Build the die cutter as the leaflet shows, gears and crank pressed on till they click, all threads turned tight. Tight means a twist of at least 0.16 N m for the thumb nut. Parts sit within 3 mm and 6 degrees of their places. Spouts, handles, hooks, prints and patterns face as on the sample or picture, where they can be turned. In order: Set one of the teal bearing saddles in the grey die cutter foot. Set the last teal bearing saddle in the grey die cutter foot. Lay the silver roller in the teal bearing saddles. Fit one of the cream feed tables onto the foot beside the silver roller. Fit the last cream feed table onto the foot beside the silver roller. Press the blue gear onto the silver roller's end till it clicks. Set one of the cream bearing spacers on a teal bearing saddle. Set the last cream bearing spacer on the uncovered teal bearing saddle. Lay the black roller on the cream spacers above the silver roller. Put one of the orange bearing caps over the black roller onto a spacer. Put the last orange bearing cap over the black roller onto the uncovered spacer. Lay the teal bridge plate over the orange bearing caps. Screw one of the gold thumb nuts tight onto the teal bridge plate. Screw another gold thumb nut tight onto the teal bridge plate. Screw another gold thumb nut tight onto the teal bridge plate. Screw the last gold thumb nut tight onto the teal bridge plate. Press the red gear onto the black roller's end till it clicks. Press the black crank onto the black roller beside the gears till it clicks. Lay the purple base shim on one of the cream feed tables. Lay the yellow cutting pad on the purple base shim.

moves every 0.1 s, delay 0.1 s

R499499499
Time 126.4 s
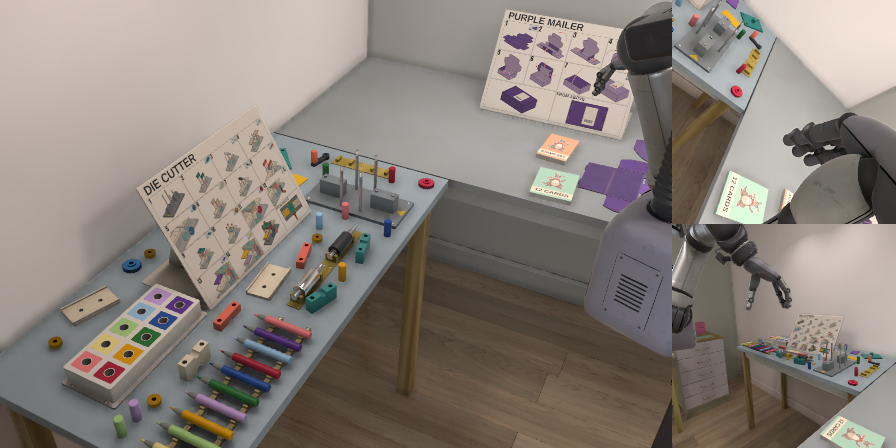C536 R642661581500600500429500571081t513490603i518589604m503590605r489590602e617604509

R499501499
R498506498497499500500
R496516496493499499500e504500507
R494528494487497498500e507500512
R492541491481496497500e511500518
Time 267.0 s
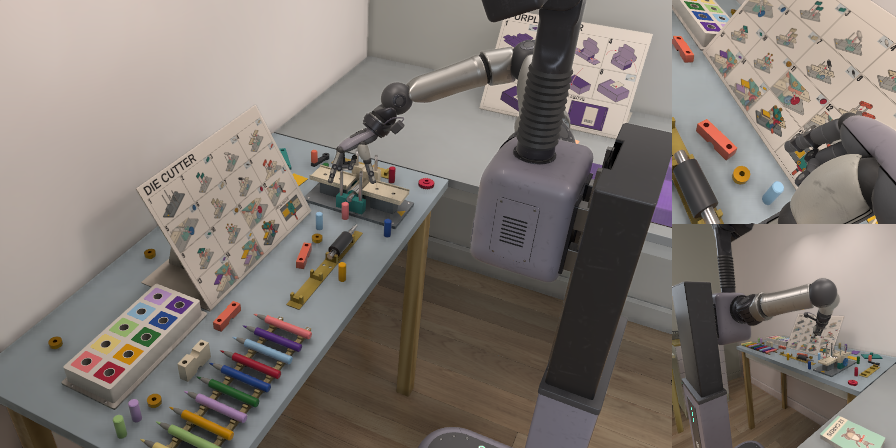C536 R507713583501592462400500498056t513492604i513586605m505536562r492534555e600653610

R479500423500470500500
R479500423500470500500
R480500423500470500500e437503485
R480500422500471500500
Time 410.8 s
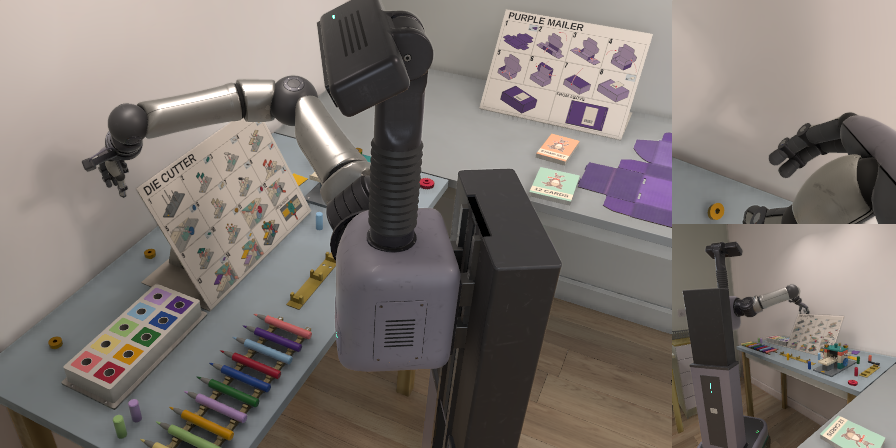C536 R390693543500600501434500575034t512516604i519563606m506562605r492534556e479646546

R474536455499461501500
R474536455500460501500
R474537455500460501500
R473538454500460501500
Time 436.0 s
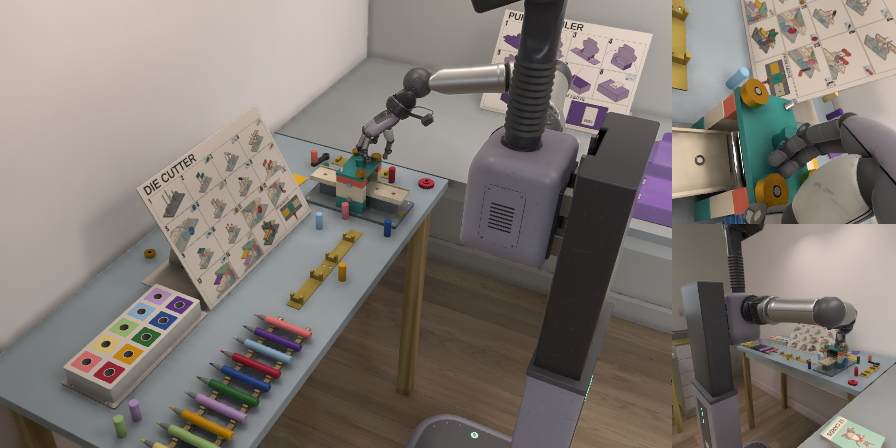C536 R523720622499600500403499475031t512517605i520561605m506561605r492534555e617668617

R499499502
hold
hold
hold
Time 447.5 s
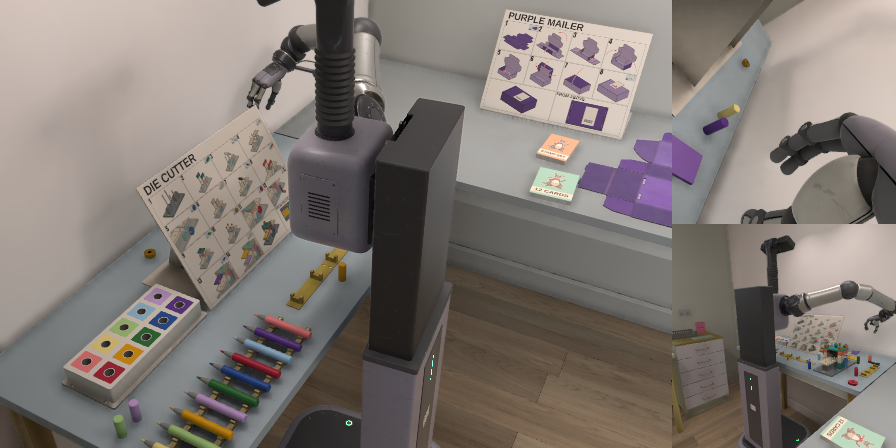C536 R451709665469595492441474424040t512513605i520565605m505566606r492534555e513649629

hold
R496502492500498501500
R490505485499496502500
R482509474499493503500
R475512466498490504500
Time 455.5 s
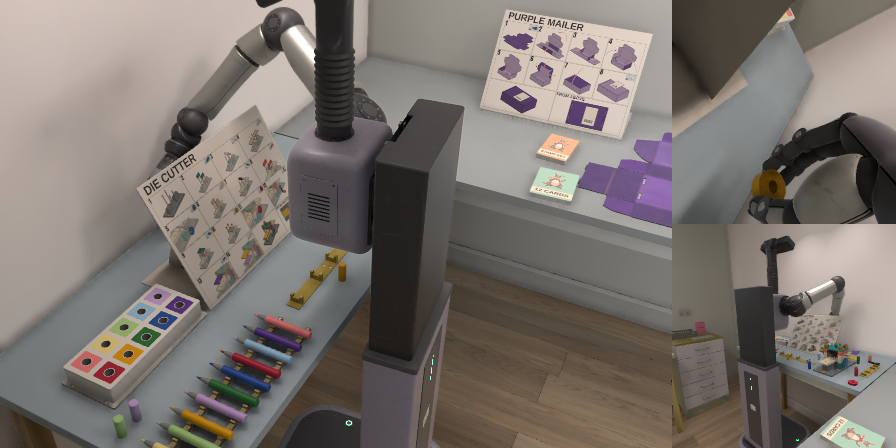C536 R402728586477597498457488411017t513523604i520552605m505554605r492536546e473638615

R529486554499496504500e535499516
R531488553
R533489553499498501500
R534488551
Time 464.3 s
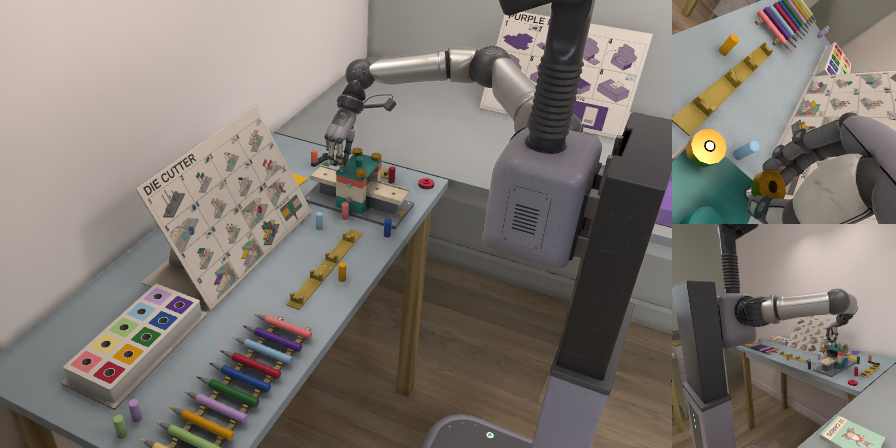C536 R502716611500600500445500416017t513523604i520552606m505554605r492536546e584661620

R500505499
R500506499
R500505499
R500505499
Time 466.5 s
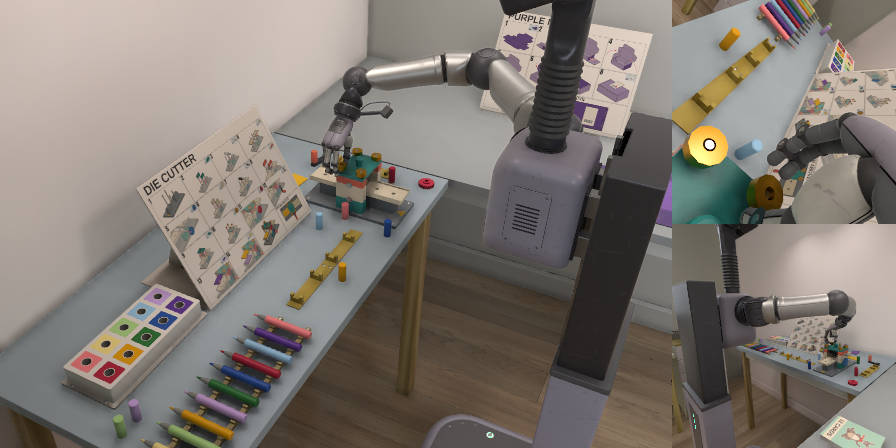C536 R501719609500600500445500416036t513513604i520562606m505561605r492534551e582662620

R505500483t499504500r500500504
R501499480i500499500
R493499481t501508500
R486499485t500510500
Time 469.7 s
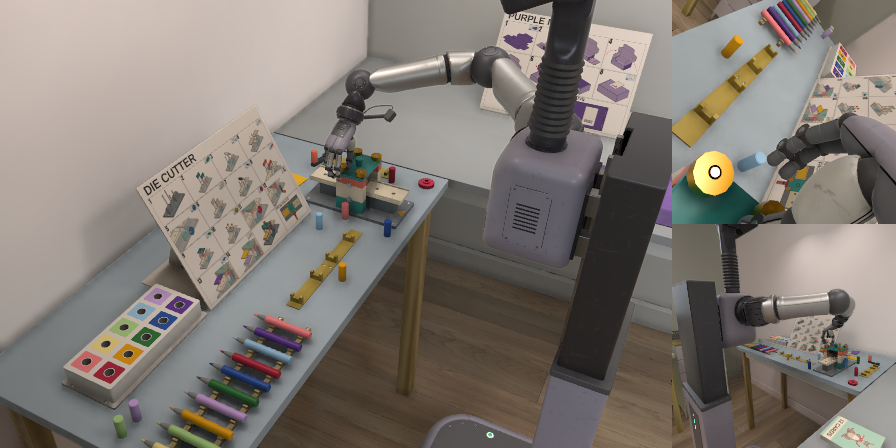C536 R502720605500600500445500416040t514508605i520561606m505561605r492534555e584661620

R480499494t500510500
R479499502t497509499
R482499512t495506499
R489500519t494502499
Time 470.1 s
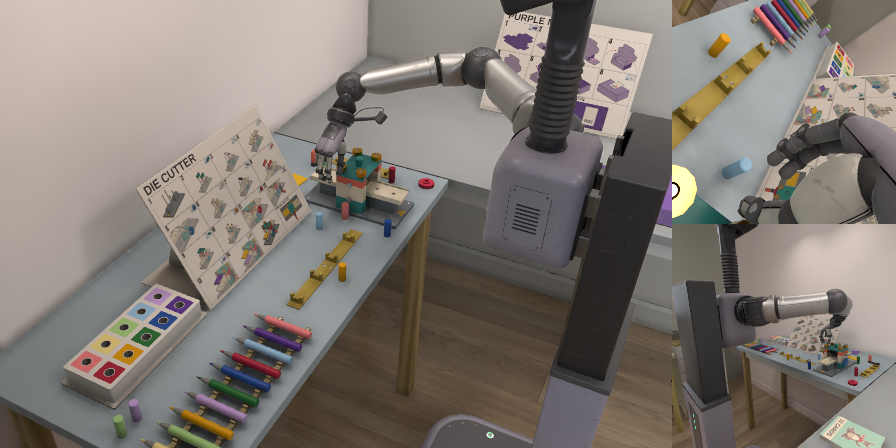C536 R497719602500600500445500416030t518518605i520561606m505561605r492534555e579661618

R501500521t496499500
R511499518t498497500
R521498512t499497501
R525498506e526502508
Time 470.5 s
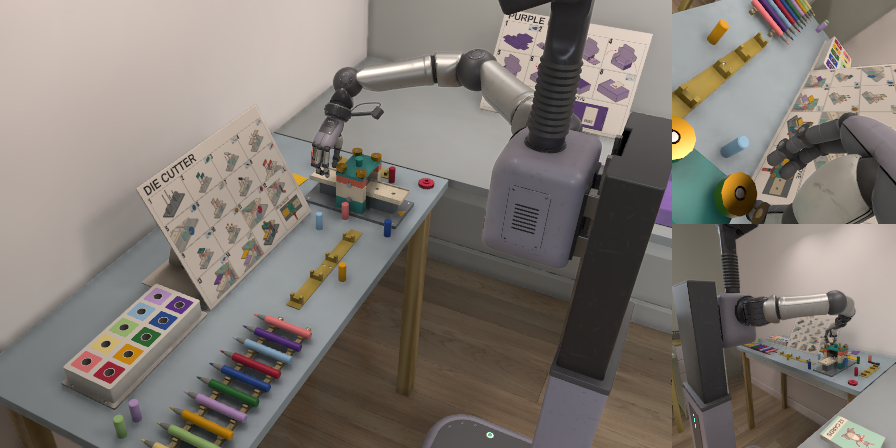C536 R496720610500600500445500416029t512519604i520561606m505561605r492534555e577662618

R520499502
R512500500t502498500
Rt502499500
Rt501500500
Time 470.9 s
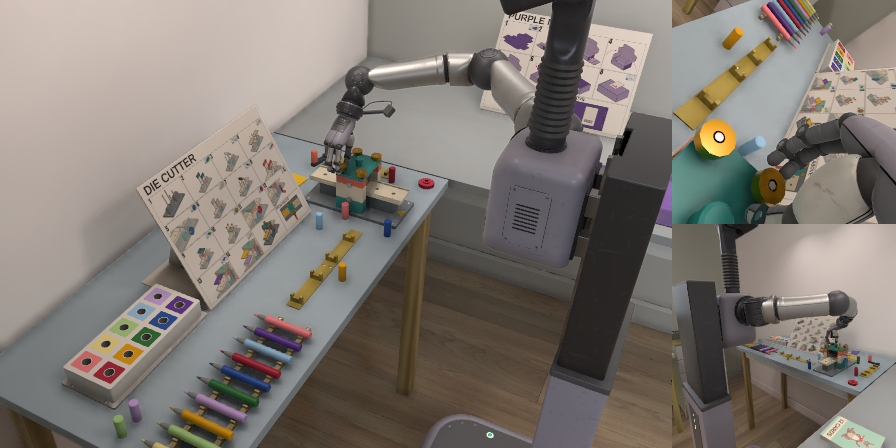C536 R502720611500600500445500416032t512517605i520561606m505561605r492534555e583663620

hold
hold
R499499497
R497498496
R495498494
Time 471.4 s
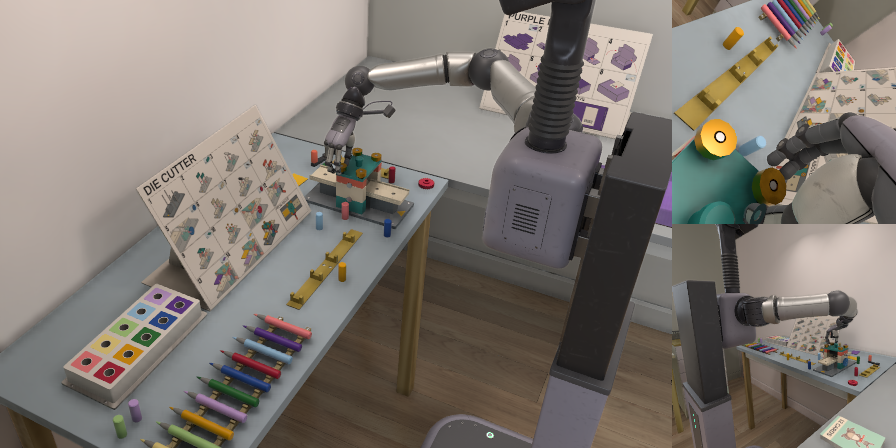C536 R502720611500600500445500416031t513517605i520561606m505561605r492534555e584663620

R495498493
R500499489
R505499486
R505499482t500504499
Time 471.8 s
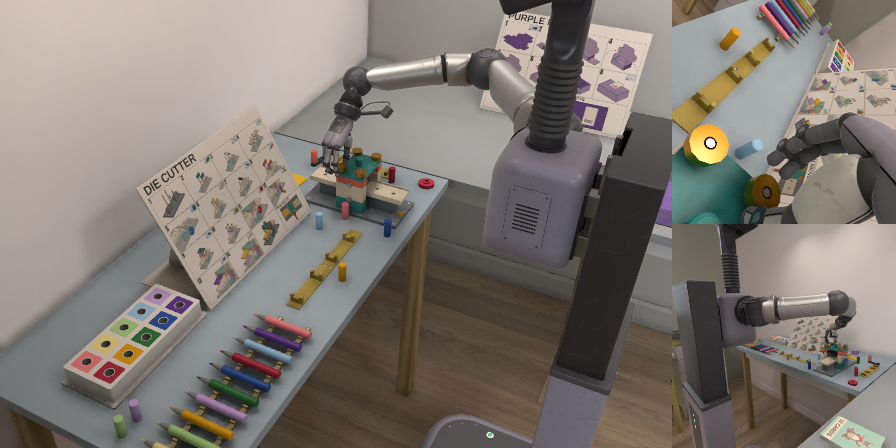C536 R501719609500600500445500416035t513514605i520561606m505561605r492534555e583662620

R501499479t501506499
R493499481t501509499
R485499485t500511499
R480499494t498511499
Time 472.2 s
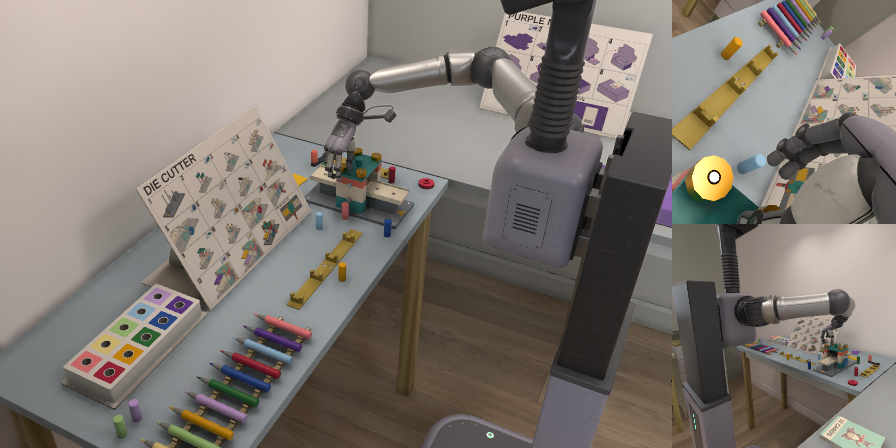C536 R502719604500600500445500416037t515512605i520561606m505561605r492534555e584662620

R480500503t496507499
R485501512t497501500
R492500517t499497500
R501499519t500496501
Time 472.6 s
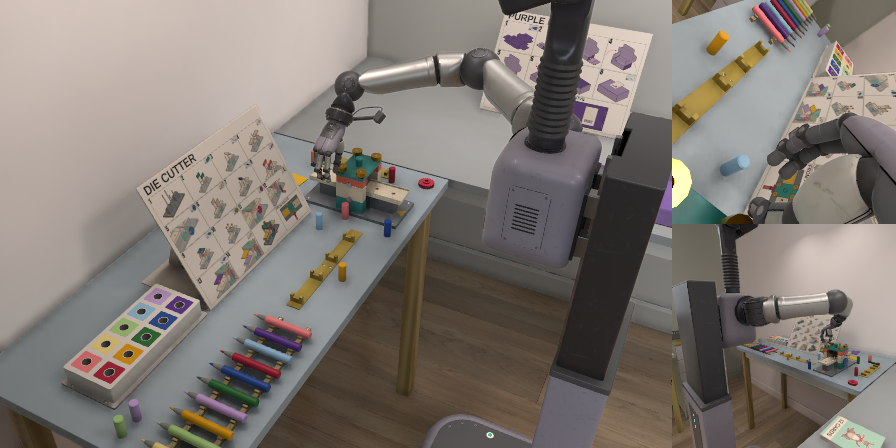C536 R496719603500600500445500416027t513522604i520561606m505561605r492534555e578662618

R509499518t500496501
R518499513
R524499508t501496500
R520499503
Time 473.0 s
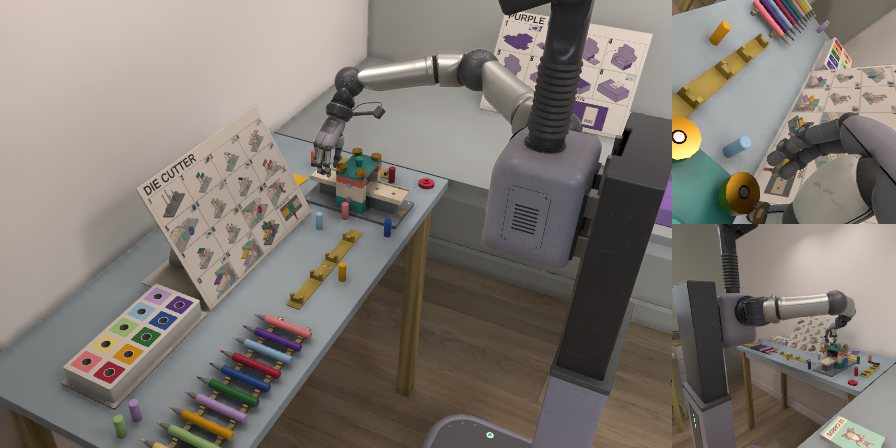C536 R497720610500600500445500416029t511519604i520561606m505561605r492534555e579662618

Rt503497500
R504500498t501500500
R500500498
hold
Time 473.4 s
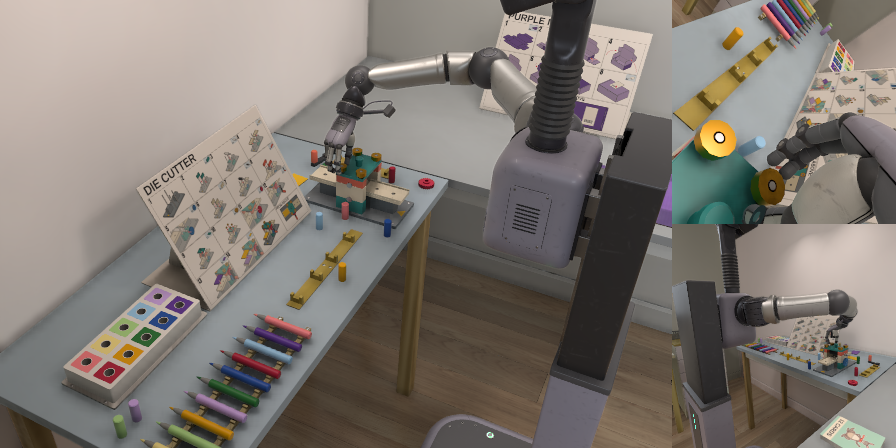C536 R502719611500600500445500416033t513516604i520561606m505561605r492534555e583662620

hold
R501499499500501500500t500504500i500494500m500496500
Rt500505500m500495500
R501499499501502500500i500493499
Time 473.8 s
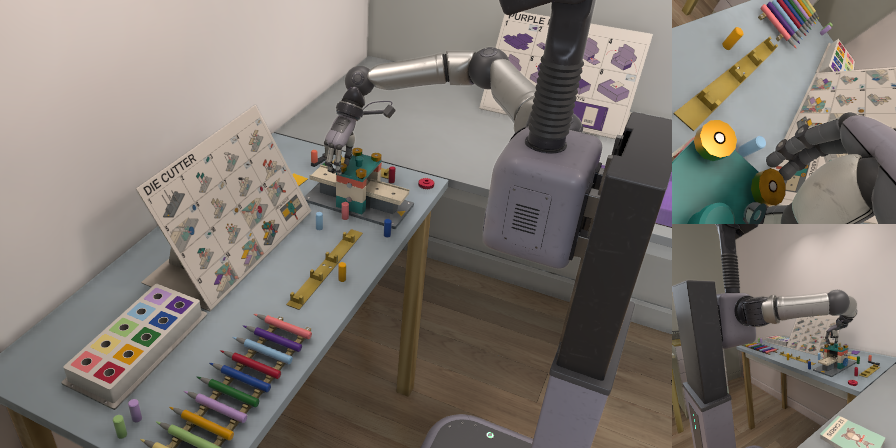C536 R502720611500600500445500416028t513518604i520558606m505559605r492534555e583662620

R501499499501502500500t500504500i500493499m500495500
R501499499500504500500t500504500m500495500
R501499499500506500500t500499500i499500500m500495500
R501499499500511501500t500506499i499497499m500498499
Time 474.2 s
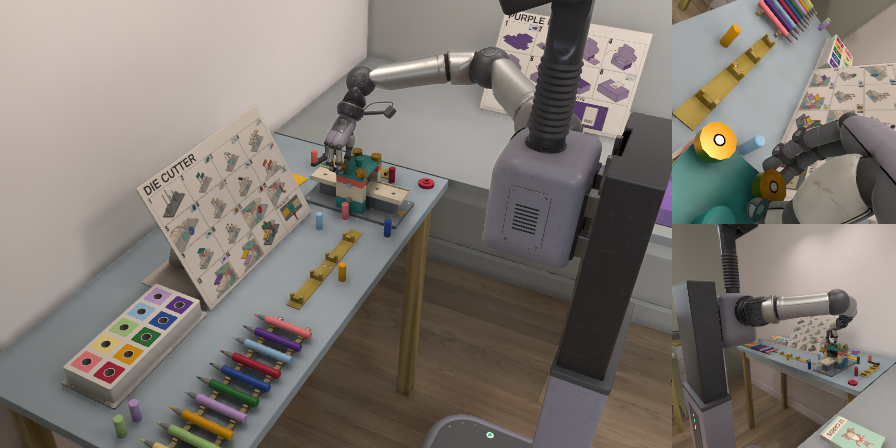C536 R502720611500600500442500418020t513521605i521553606m505554606r492534555e584662620

R501499499500518500500t501517495i498491497m500494497r500500498
R501499499500532500500t503526490i498486495m500489494e523496504
R500499499500545500500t503520493i498489496m500491496r500500497
R500499498500549501500t504520493i498488496m500490496
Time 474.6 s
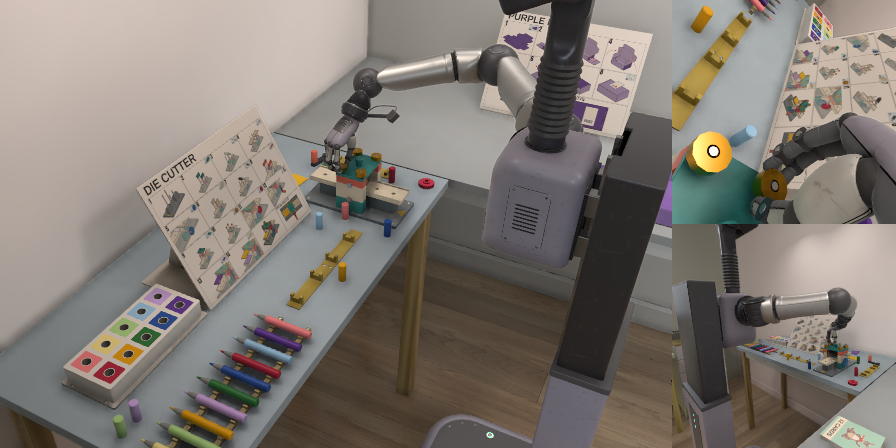C536 R502720611501600500424501435017t512524604i521553605m505554605r492534554e589661621

R500498498500546501500t504522492i497486495m499489495r500500498
R500499498500541501500t504525490i497485494m499488494r500500498e510483498
R500499498500539500500t505527489m499487494r500500498
R499499498500538501500t504523491i498486495m500489495r500500498
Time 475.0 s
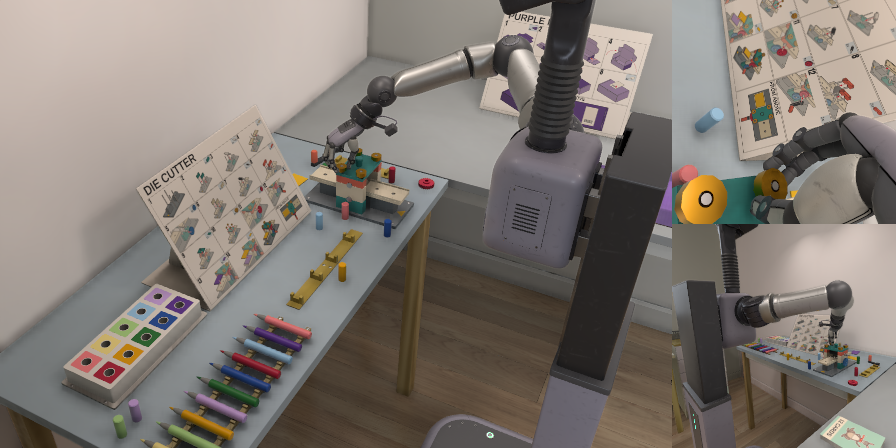C536 R502720611500600501403500476017t512524604i520553605m504553605r492534551e595655621

R499498498499539501500t504518494i498489497m501492497r500500498e495489497
R499498498499539501500r500501498
R499498498500539500500t504521493i497488496m500490496r500501498
R499499498500539500500t504524491i497486495m499488495
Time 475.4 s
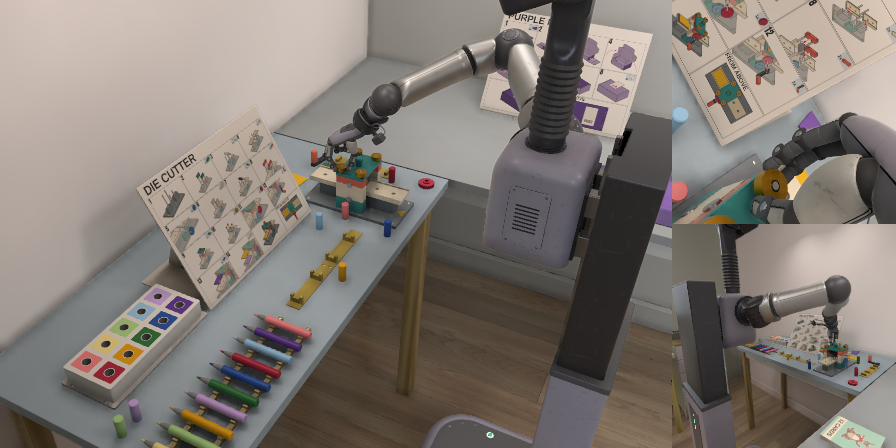C536 R502720611500600500403500525017t512524604i520553606m505554605r492535549e595651620

R499499497500539500500t505526489i497484494m499487494r500501499
R499499498500539500500t507526489
R498499498500537500500r500501499e474497494
R499498499500531500500t510526489
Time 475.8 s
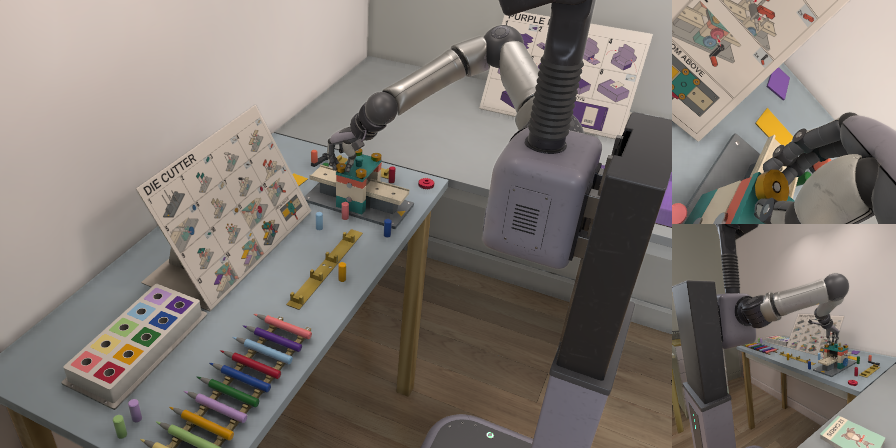C536 R502720611500600500423500564016t508524604i520552605m504554605r492536547e588649619

R499499498500523500500
R499499498500517500500
R500499499500498500500
Rt514527489i498487494m500486493
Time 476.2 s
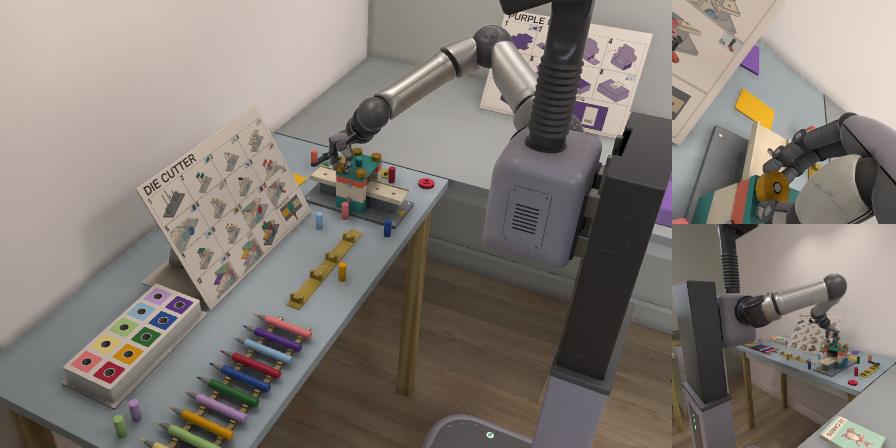C536 R501720611499600500441500580016t507524603i520551605m504554605r492536547e582648617

hold
hold
hold
R500499498500499500500t511523492i498489496m501490496
R500499498500498500500t504509498i499496499m500496499
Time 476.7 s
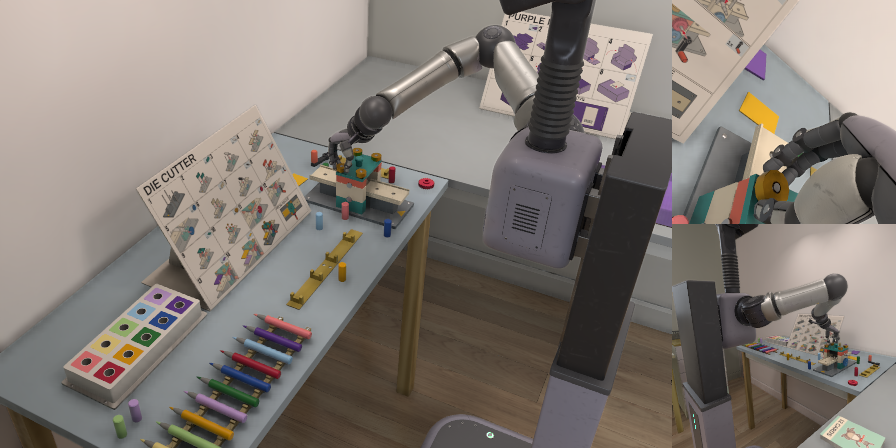C536 R502720611499600500435500576016t508524604i520552605m504553605r492536547e584648617

R500499498500496500500t500499500i500501500m499500500
R500499498500495500500t500498500i500502500m499501500
R500499499500495500500t501497500i500503500m500503500
R500499499500495500500t501496500i500504500m500504500
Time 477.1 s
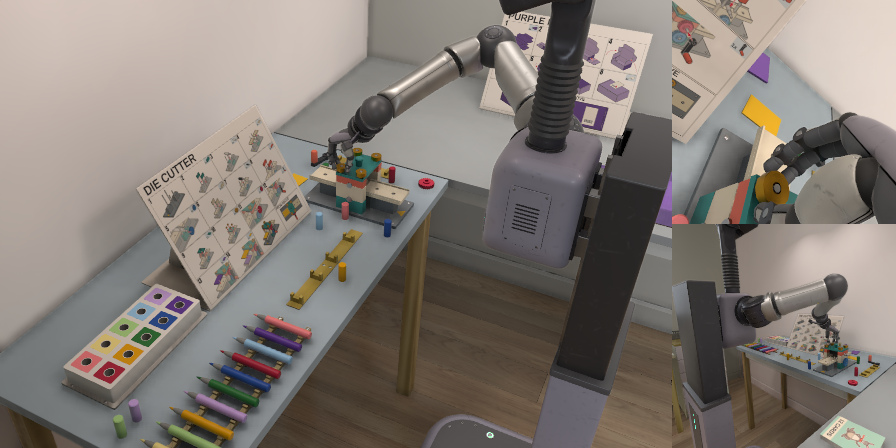C536 R501720611499600500432500574020t507522604i520554605m504555605r492536547e585649618

Rt503495500i500506500m501506500r500499503
Rt503497500i500505500m501504500r500498505
Rt503499500r500498506
Rt502500501i500502500r500499505
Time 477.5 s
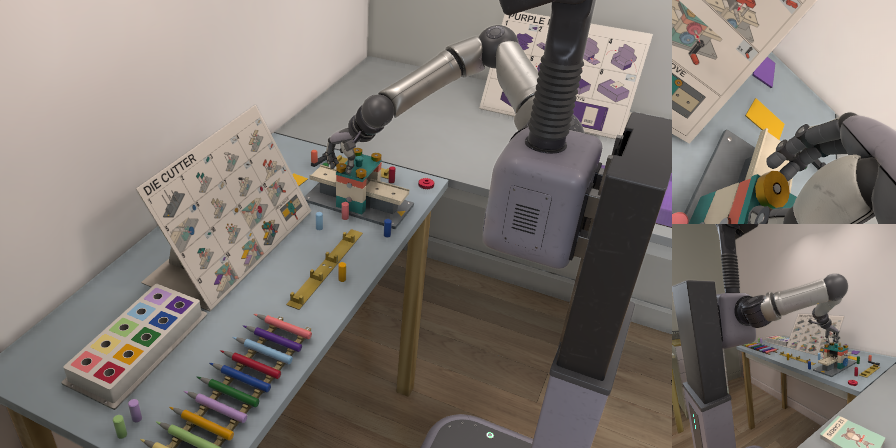C536 R501720611499600500429500571031t510517604i520560605m504561605r492535549e585649618

Rr500500504
Rt501500500
Rt501506500i500496500m501495500
R501499499500501500500
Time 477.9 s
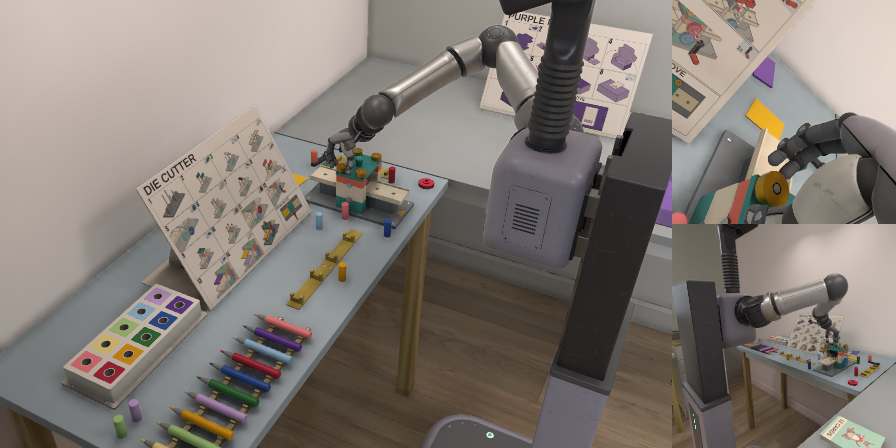C536 R501720611499600500429500571032t512517605i520561605m505561605r492534555e585649618

Ri500496500m500495500
R501499499500502500500t500504500i500496500m500495500
R501499499501503500500t500499500i500496500m500497500
R500499499501504500500i500496500m500500499
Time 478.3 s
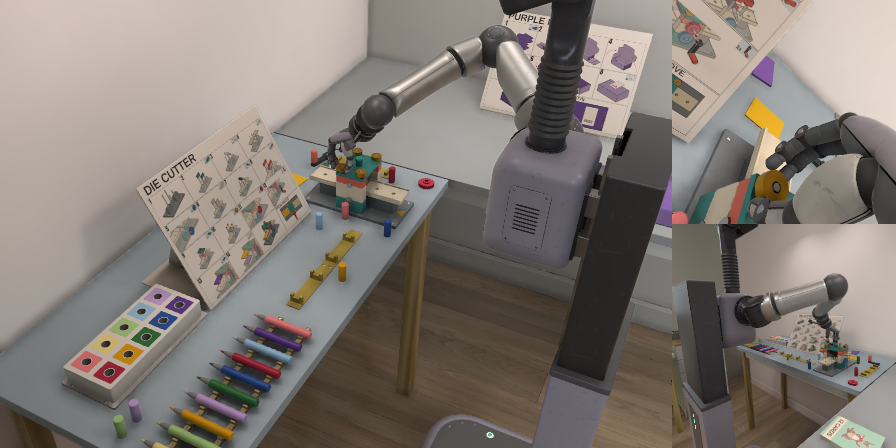C536 R502720611499600500430500571022t513522605i520556605m505556606r492534555e586649618

R500500498500508500500i500496500m500500499
R500500498500513500500t500506499i500498500m500496499
R500499498500521500500t501517496i499494498m499491498r500500498
R500499499500528500500t502518495i499493498m499490497
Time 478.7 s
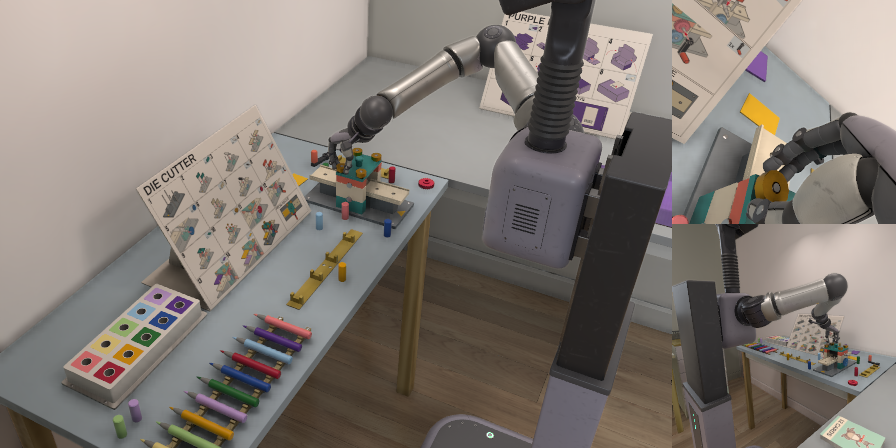C536 R502720611499600500436499577021t513522605i520553606m506556605r492534555e584648617

R500499499500534500500t502518494i498492497m499489496r500500498e473499490
R500499499500537500500t503519493i498492497m500488495r500500498
R500499500500538499500t505521492i498491497m500486494r500500498
R501499500500538499500t507524491i498491497m499484493r500500498
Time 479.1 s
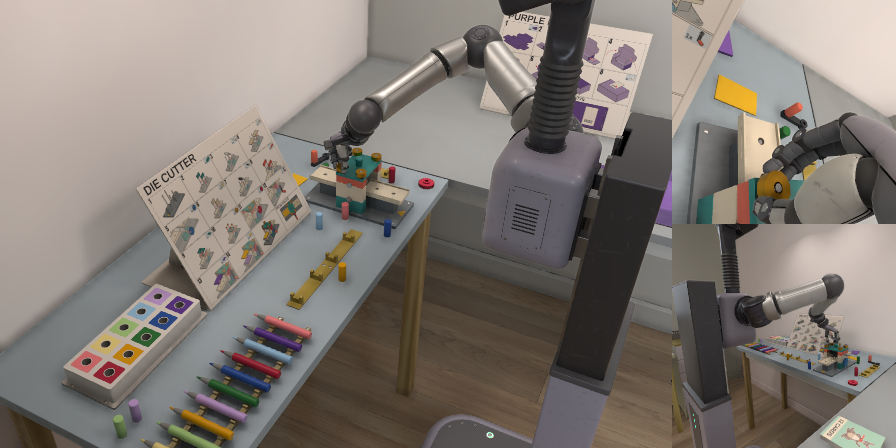C536 R501720610499600500466500594016t509525604i520551605m505556606r492534553e576647614

R501499500500534500500t510526489i498491496m498483492r500500498e476504489
R501499499500499500500r500500498
Rt513527489i499492497m498482492r500500498
Rt514526489r500501498
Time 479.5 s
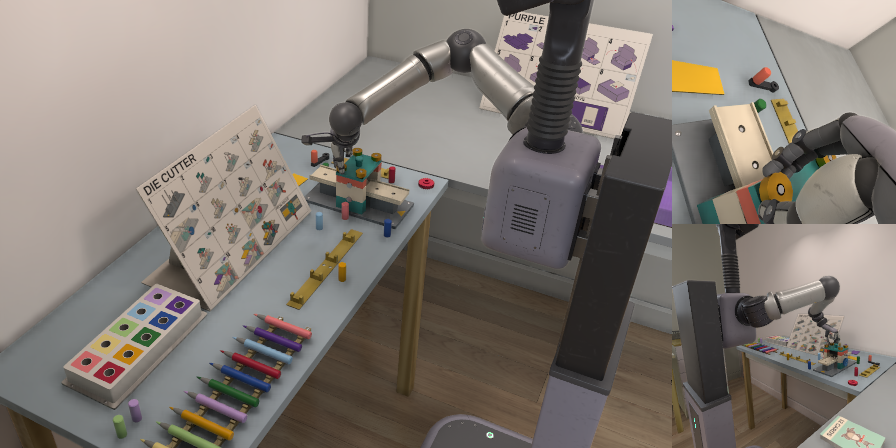C536 R501720611499600500501500600015t506525603i519549604m506556606r492534551e568648611

hold
hold
R501499499500498500500t510524490i498492497m499484493r500501499
R501499499500497500500t505511497i499496499m499492497
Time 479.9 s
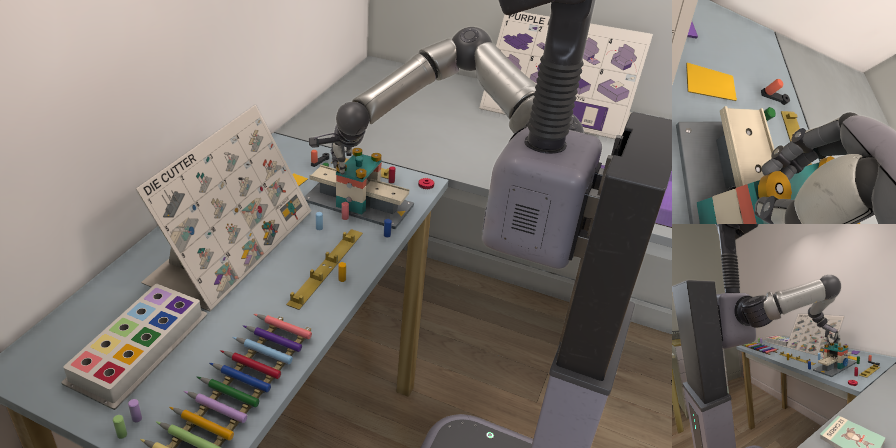C536 R501720611500600500486500599015t509525604i520550604m506556606r492535548e571647612

R501499499500496500500t500499500i500501500m500501500r500499500
R501499499500495500500t500498500i500502500m500502500r500499501
R501499499500495500500t500498500i500503500m500503500
R501499499500495500500t501497500i500504500m500503500
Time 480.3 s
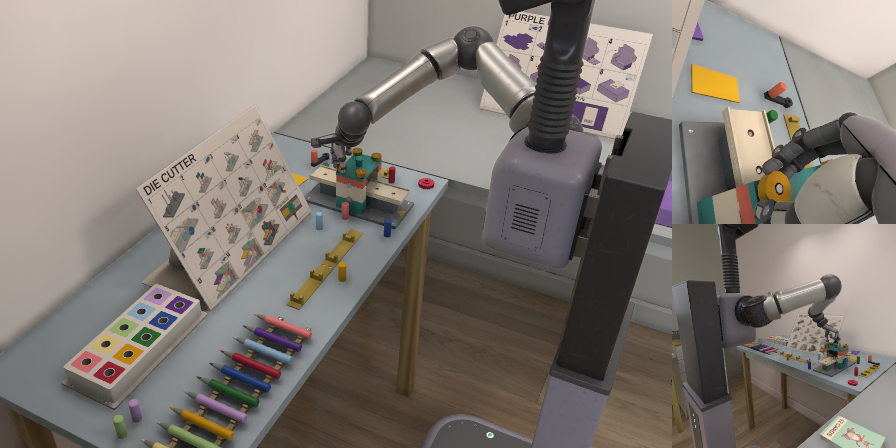C536 R501720611500600500482500598019t508523604i520551605m506558606r492535548e571647612

Rt502493500i500508500m500505500r500500502
Rt503495500i500508500m500502499r500499504
Rt503497501i500505501r500499505
Rr500499504
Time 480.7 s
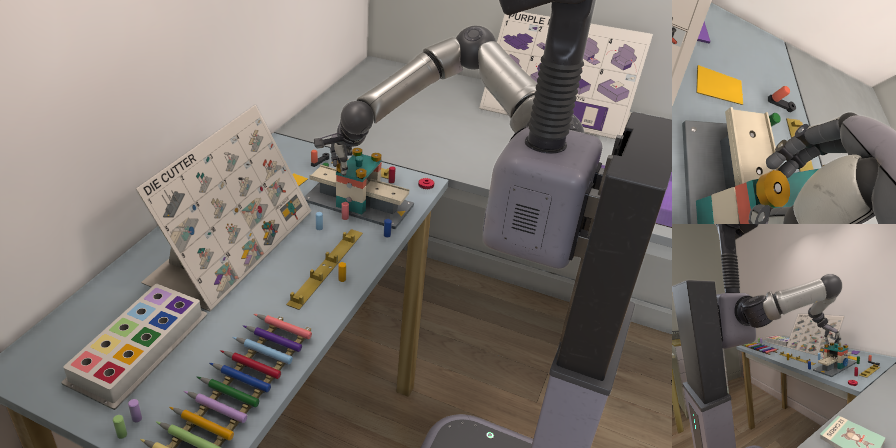C536 R501720611500600500478500597030t510518604i520559605m506562605r492534550e573647613

Rt502500500r500500503
hold
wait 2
R499499498i500501500
hold
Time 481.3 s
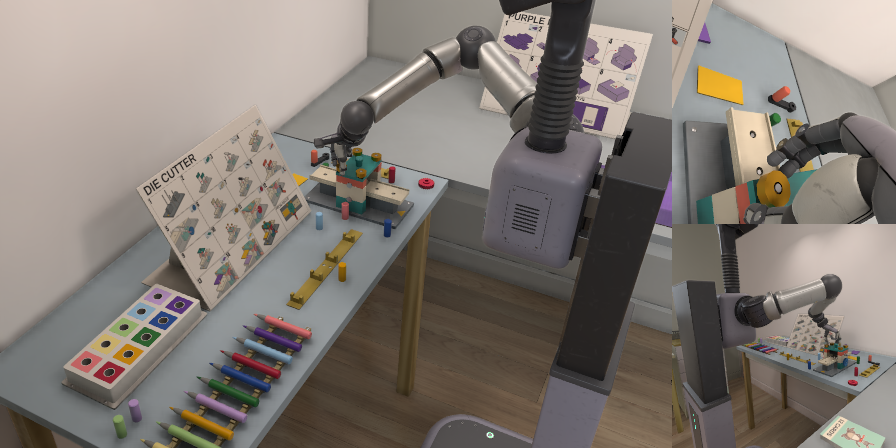C536 R501720611500600500478500597031t513517604i520561606m506561605r492534555e573647613

hold
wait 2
R502498499
R504498499
hold
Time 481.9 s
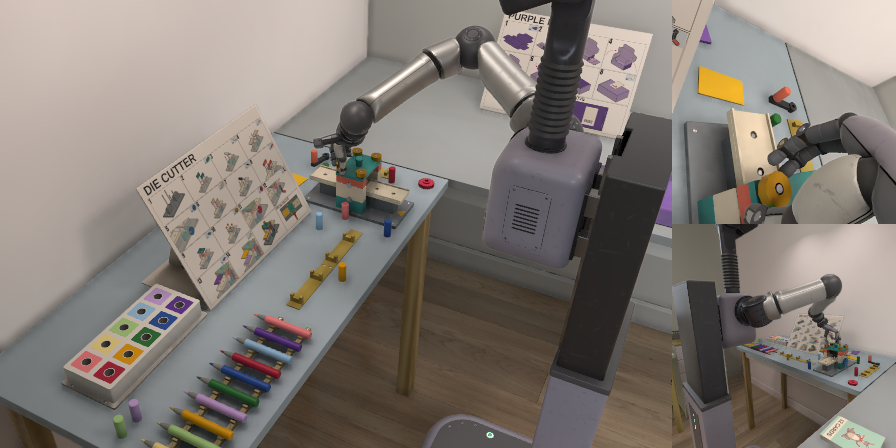C536 R501720611500600500478500597032t513517604i520562606m506561605r492534555e572647613

hold
hold
hold
R500499500t500504501i500494500m500496501
R500499500500501500500
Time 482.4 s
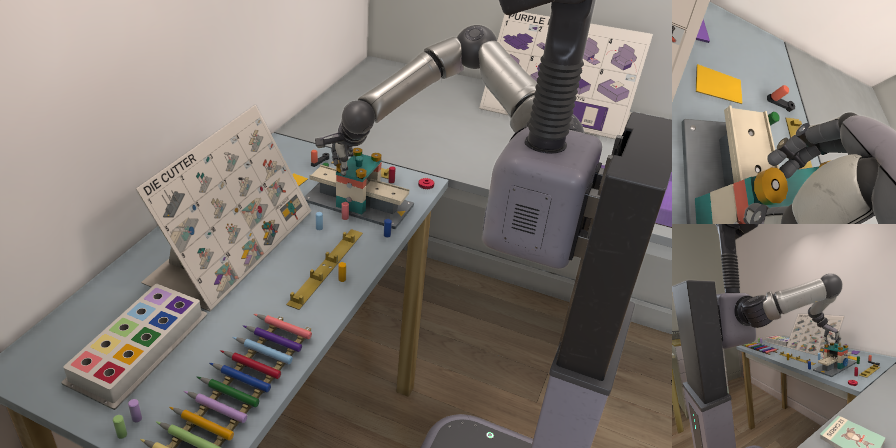C536 R502719611500600500478500597032t513517604i520562606m506561605r492534555e573647613

Rt500505500i500494500m500495500
R500499499500502500500t500506500i500494500m500494500
R500499498501504500500t500506500i500494500m500494500
R500499498501506500500t500501500i499497500m500499500
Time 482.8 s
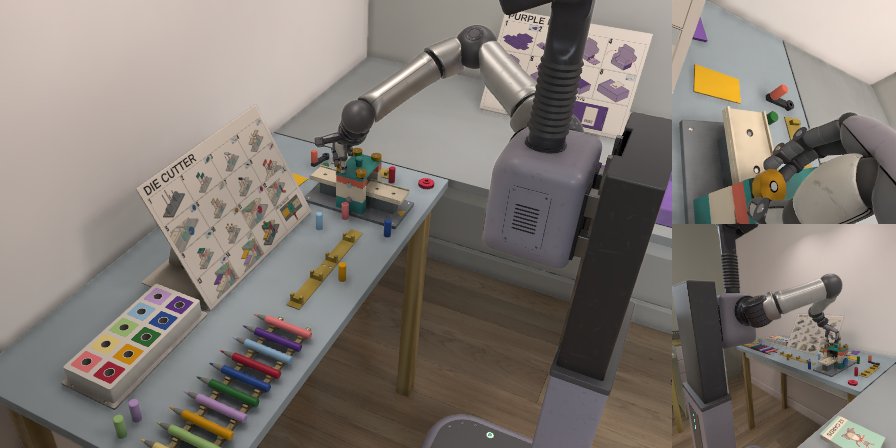C536 R502719611500600500479500598020t513522605i521554606m506556606r492534555e573647613

R500500498500511500500t501511496i498494498m499494497r500500499
R500500498500516500500t502522492i498489496m499489495r500500497
R500499499500524500500t504529488i498485494m499485493
R500499499500531500500m499485493e479506490
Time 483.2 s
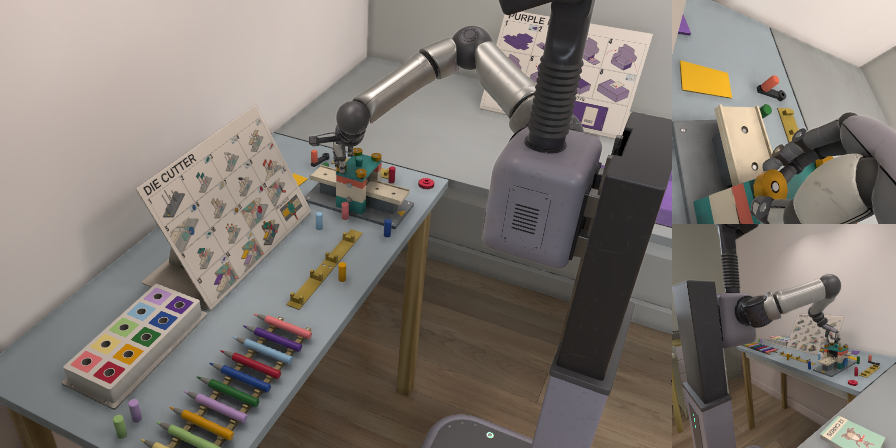C536 R502720611500600500492500600017t511524604i520553606m505556606r492534553e570647612

R500499499500536500500t506528488i497485494m499484493r500500498
R500499499500537500500t508528488r500500498
R501498499500530500500t511528488i496487495r500500498
R502498499500523500500
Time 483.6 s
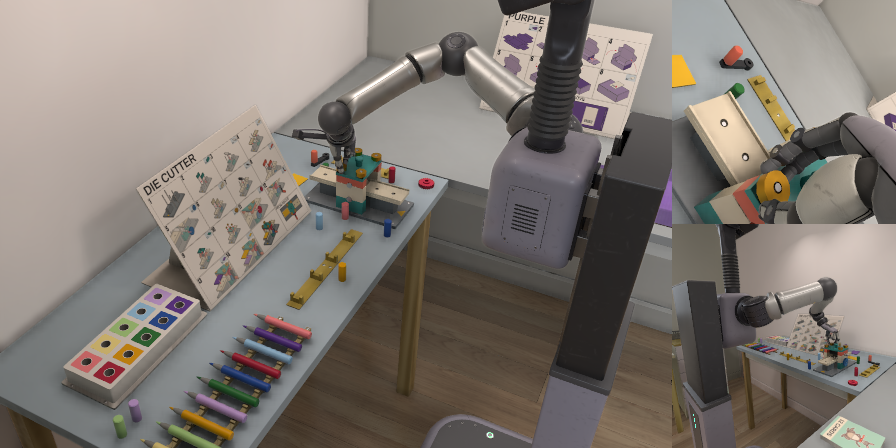C536 R501720611499600500531500595014t504526603i521549605m505556605r492534551e563649608

R502499498500497500500t516528488m499482492r500500498
hold
Rt518529488r500501498
R501499498
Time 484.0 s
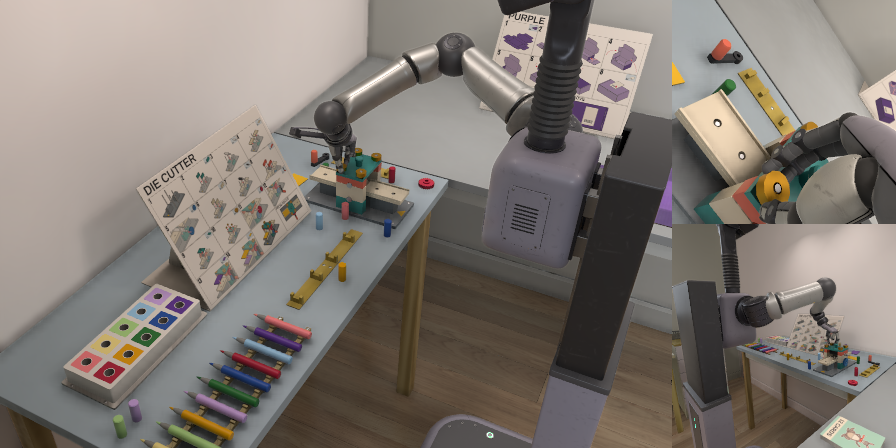C536 R501720611499600500534500594015t505525604i520551605m504555605r492534549e562649607

Rt517529487i497486494m500484492r500501499
Rt515524491i498488496m500487495
R501499498500499500500t506510498i499495499m500495498
R501499498500497500500t500499500i500501500m499500500
R500499498500496500500t500498500i500502500m499502500
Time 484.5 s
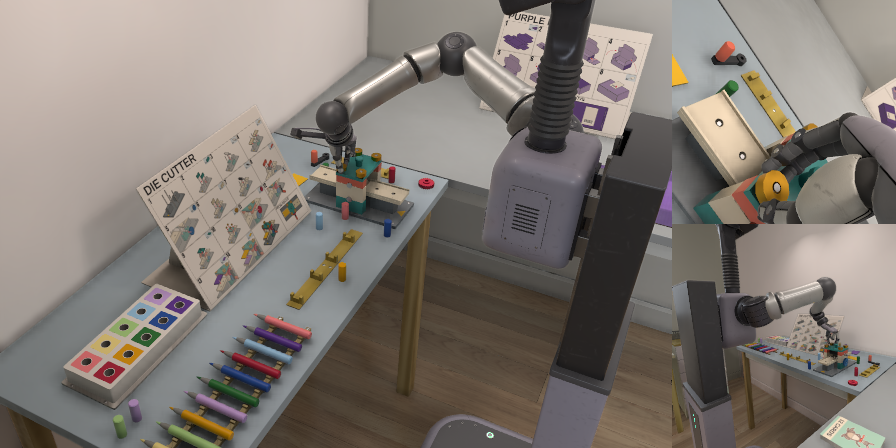C536 R501720611499600500532500595016t506525604i521552606m505555606r492535548e562648607

R501499498500495500500t500497500i500503500m500503500
R501499499500495500500t501496500i500504500m500504500
R501499499500495500500t504493500i500508499m501506499r500499504
Rt505495500i499507499m501503499
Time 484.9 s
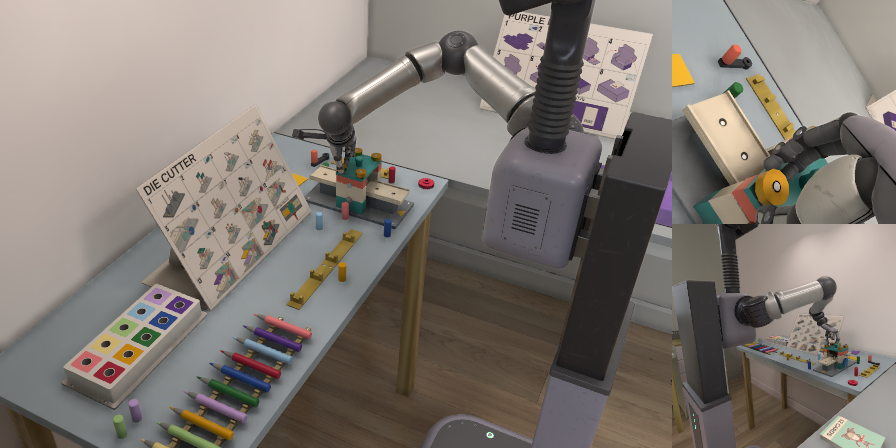C536 R501720611499600500526500596025t505521604i521556606m504560606r492535548e563648607

Rt505497501i499504500m501501500r500499505
Rt504500500r500500504
Rt503500500r500500503
Rr500500502
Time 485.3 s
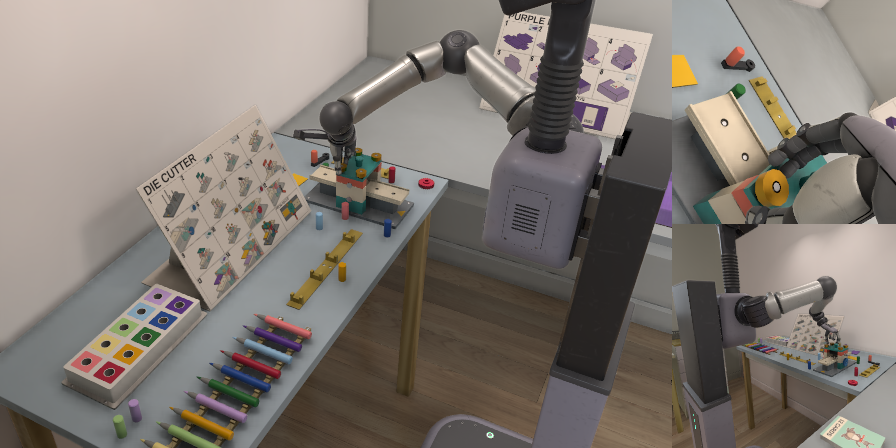C536 R501720611500600500524500597032t511517604i520562605m505562605r492534554e563648608

hold
R500495499e502502502
R500486499
R501476502501497500500
R504470507501490500500
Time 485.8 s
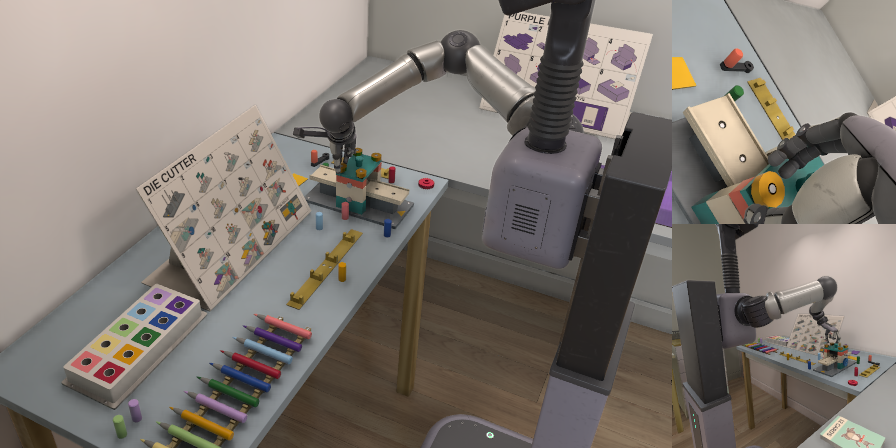C536 R501718611499600500524500597032t512517604i520562605m505562606r492534555e564648608

R509470514501482500500
R515476522500473500500
R518483528500466500500e553498522
R520492531500462500500e559506523
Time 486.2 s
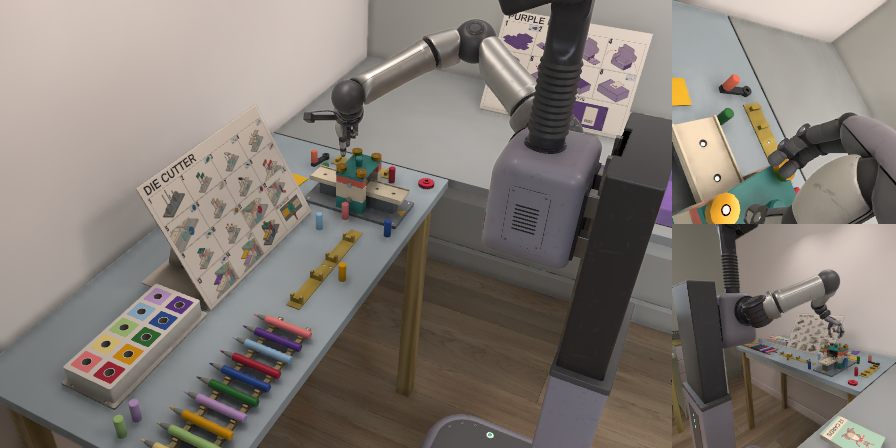C536 R504708617499600500503500600032t512517604i520562605m505562606r492534555e572643611

R519501529501462500500e557515521
R516511525501465500500
R512517519501471500500
R507517512500478500500
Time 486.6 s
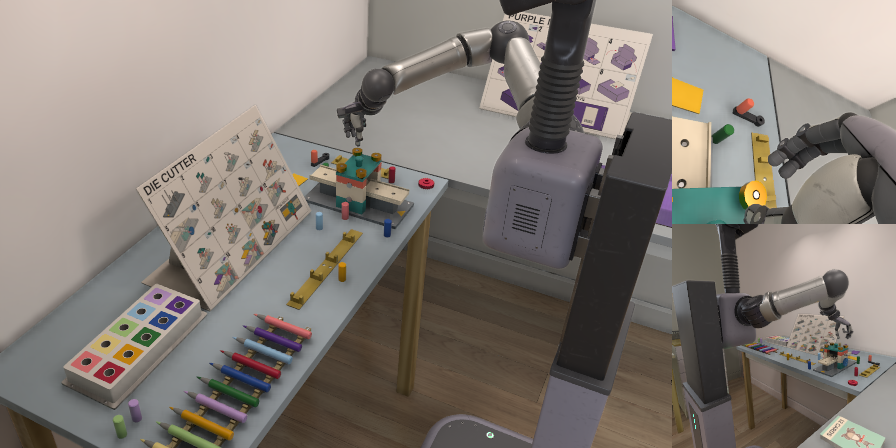C536 R510709626499600500461500592032t512517604i520562605m505562606r492534555e591646618

R504514506500486500500
hold
R501503500
hold
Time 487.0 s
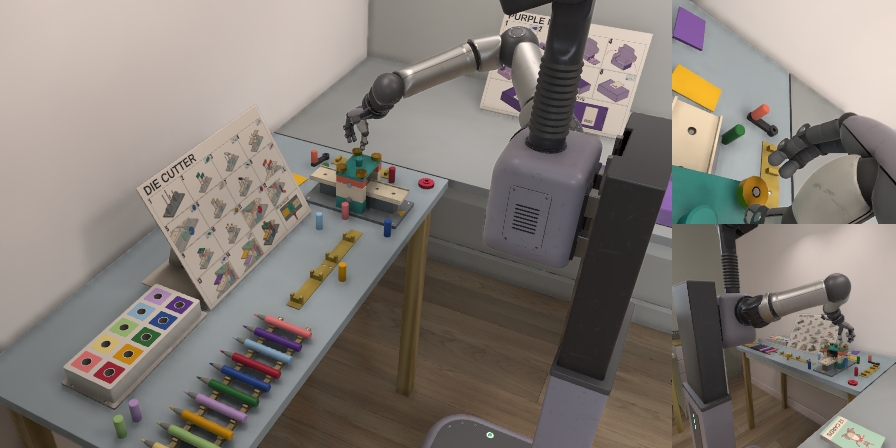C536 R511714629499600500447500585032t512517604i520562605m505562606r492534555e597650620

hold
hold
R500505499
R500511499500500499500
R500515499
